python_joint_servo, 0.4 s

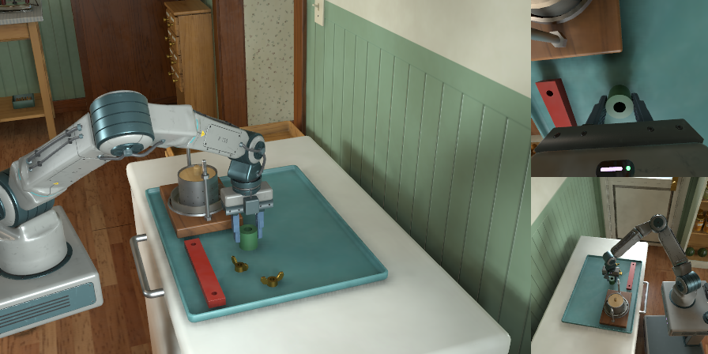R joints -115 -53 -113 110 -58 60 -51, 514 -150 37, -1 0 -100, 98 -19 -1, 43. Torso joints 541. Camera -45 -1282 826, 42 79 -45, 88 -48 -2
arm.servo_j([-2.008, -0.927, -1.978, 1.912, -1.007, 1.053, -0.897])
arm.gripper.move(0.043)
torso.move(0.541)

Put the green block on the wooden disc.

arm.servo_j([-1.980, -0.880, -1.913, 1.892, -0.942, 1.113, -0.928])
arm.gripper.move(0.033)
